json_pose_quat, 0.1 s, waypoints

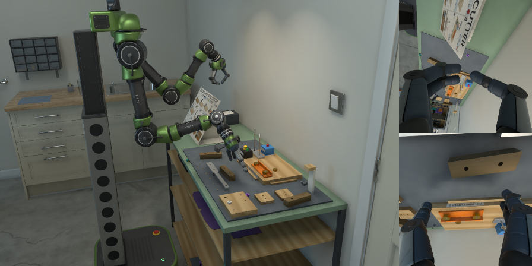R 518 -383 86, 34 2 -94, -6 100 0, 126, tips 0 -73 146, 12 73 147, -12 73 147. L 604 134 358, 3 -12 -99, 97 26 0, 15, tips 0 16 130, 12 -15 131, -12 -16 130. Base. Camera -39 -1781 778, 24 91 -34, 96 -27 -3
{"right": {"position": [0.518, -0.383, 0.086], "rotation": [0.172, -0.028, 0.985, 0.005], "gripper": 0.126, "thumb": [0.000, -0.073, 0.146], "index": [0.012, 0.073, 0.147], "middle": [-0.012, 0.073, 0.147]}, "left": {"position": [0.604, 0.134, 0.358], "rotation": [0.047, 0.607, 0.793, -0.037], "gripper": 0.015, "thumb": [0.000, 0.016, 0.130], "index": [0.012, -0.015, 0.131], "middle": [-0.012, -0.016, 0.130]}, "base": [0.000, 0.000, 0.000]}

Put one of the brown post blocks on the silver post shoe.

{"right": {"position": [0.487, -0.363, 0.080], "rotation": [0.227, -0.038, 0.973, 0.010], "thumb": [0.000, -0.074, 0.145]}, "left": {"position": [0.604, 0.133, 0.358], "rotation": [0.046, 0.608, 0.792, -0.037], "index": [0.012, -0.016, 0.130]}}
